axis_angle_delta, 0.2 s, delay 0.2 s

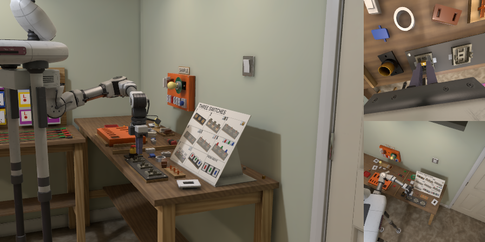R 461 -386 913, 0 0 -100, -34 -94 0, 11. Base. Camera -575 -1770 1348, 67 72 -17, 73 -68 1

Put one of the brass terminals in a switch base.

position: -0.1 -0.1 -1.8; gripper: 0.9
